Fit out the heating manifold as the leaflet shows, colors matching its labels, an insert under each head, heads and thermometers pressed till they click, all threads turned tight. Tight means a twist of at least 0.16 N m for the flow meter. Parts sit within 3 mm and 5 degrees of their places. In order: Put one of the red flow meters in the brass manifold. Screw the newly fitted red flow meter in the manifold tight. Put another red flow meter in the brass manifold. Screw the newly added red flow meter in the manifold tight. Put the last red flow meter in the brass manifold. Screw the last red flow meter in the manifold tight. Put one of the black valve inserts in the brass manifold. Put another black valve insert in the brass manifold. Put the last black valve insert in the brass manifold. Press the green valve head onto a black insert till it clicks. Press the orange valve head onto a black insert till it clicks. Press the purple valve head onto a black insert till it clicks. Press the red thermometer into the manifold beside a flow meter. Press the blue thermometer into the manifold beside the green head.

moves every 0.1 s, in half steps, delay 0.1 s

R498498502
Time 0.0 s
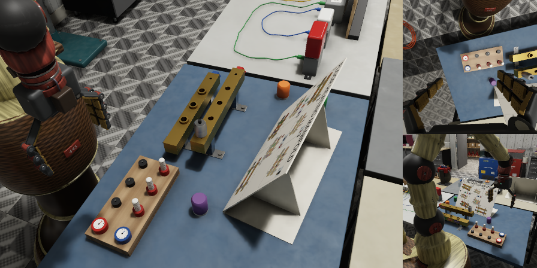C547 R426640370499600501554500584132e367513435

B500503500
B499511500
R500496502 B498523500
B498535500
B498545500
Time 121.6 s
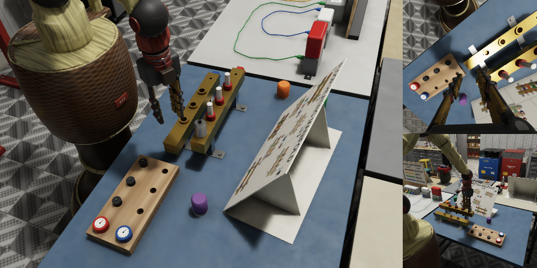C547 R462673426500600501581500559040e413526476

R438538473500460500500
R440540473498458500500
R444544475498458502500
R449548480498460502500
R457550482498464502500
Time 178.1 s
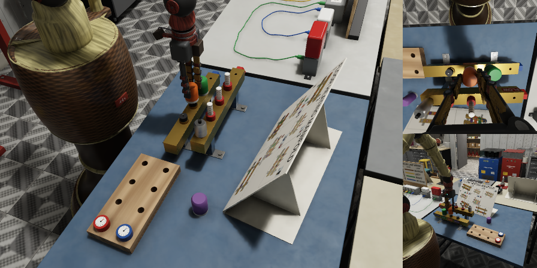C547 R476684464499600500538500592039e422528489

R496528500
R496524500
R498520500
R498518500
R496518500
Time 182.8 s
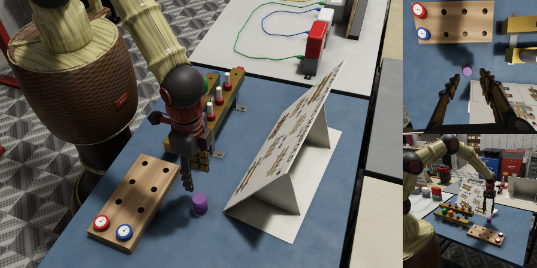C547 R480687383499600502539499592053e429549447

R500546496
R500530502
R500514502
R500506504
hold
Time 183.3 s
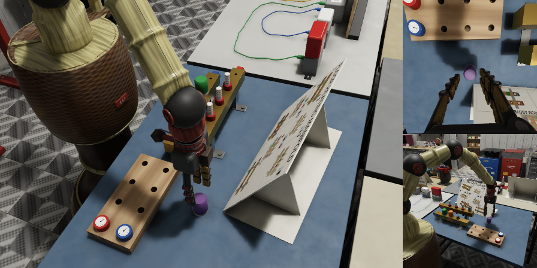C547 R480697381499600501539500592053e432556443

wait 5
R500496504
hold
R500496504
hold
hold
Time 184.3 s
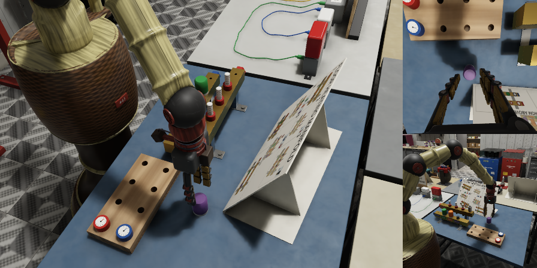C547 R480697382499600501539500592053e432557443

R502512502500500500507
R504526500
R504542500
R502542498
R500534502
R500520502
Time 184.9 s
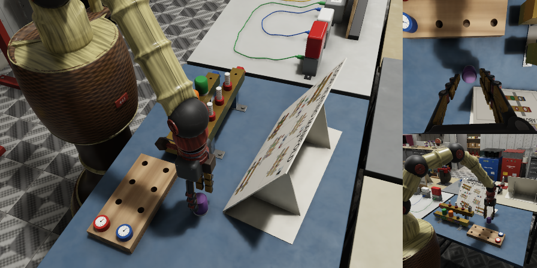C547 R481705381499600501539500592053e434562440

hold
R498500502
hold
hold
hold
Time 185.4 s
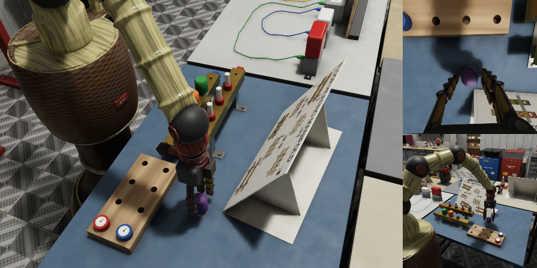C547 R481708381499600501539500592060e435564439

R500496504500500500460
R500496504500500500460
R500496502500500500460
hold
R498496502500500500460
R498498504500500500460
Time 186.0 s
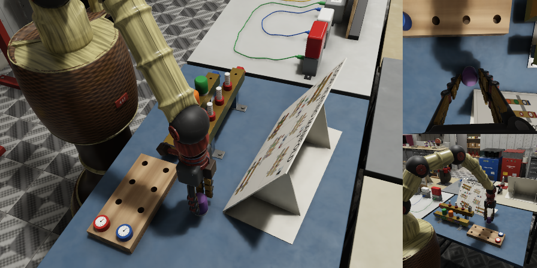C547 R481708381499600501539500592043e435564439

R498498504500500500490
R500498502500500500490
R500498502500500500490
hold
R498488504
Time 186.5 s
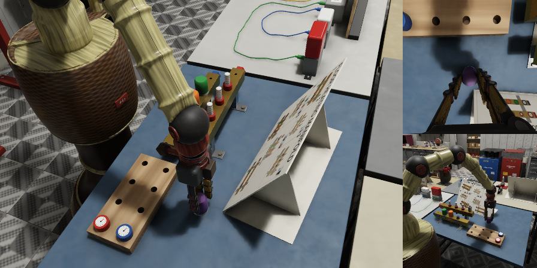C547 R481708381499600501539499592040e435564439

R495474508
R482454521
R464438543
R448432568
R443436586
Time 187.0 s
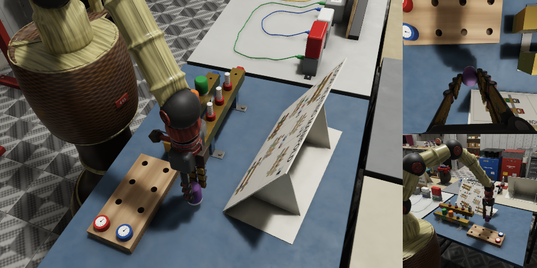C547 R477699387500600500539500592040e431556443

R448446594
R456454599
R465458604
R475460610
R487460613
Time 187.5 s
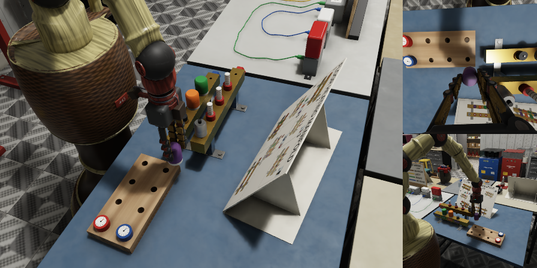C547 R465687411500600500539500592040e421538460

R499464614
R511468611
R521472608
R524480594
R522492574
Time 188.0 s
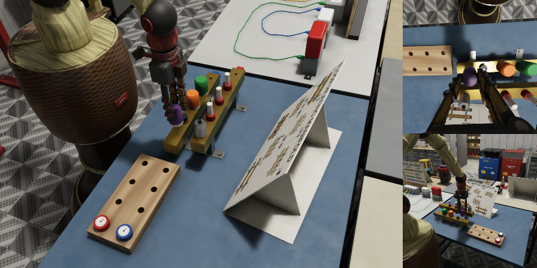C547 R467679439499600499539501592040e416528479

R516504547
R510512523
R503512508
R498506502
R498500500
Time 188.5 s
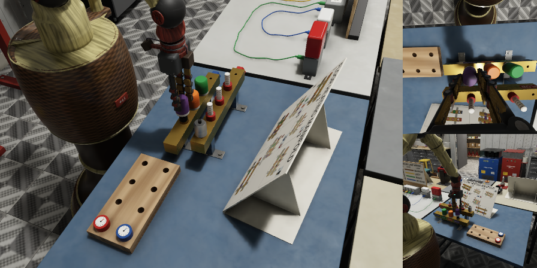C547 R470681448499600501539500592040e418528483

hold
hold
hold
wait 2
R496498498
hold
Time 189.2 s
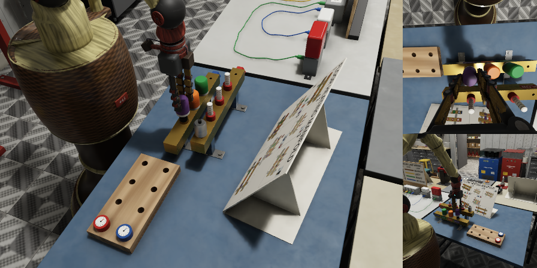C547 R470681448499600501539500592040e418528483

hold
hold
R496504500
R496514500
R496524500
R498526498
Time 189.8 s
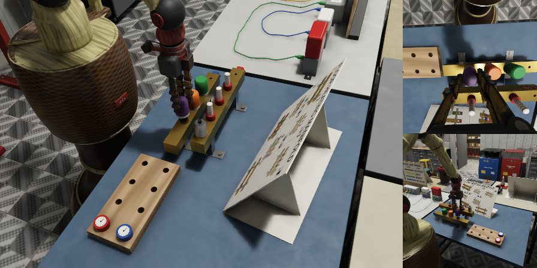C547 R470683448499600501539500592040e419529482

R498526498
R496524500
R496522502
R496518500
R496518498
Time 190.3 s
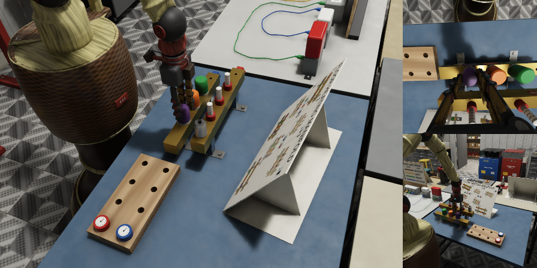C547 R470690448499600501539499592040e423532479

R496522498
R496524498
hold
R496514498
R494504498
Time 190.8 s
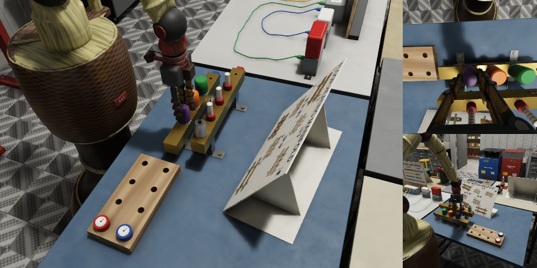C547 R470690448499600501540500592040e424533479

hold
R494502498
hold
hold
R496498498
R496496496
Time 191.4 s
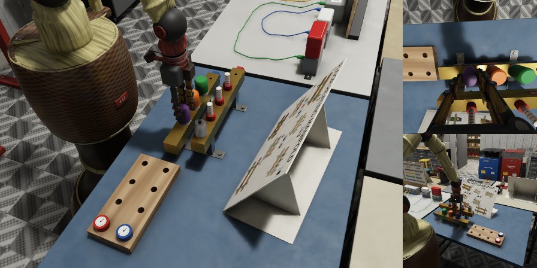C547 R470690448499600501540500592040e424533479

hold
hold
R496496500
hold
hold
hold
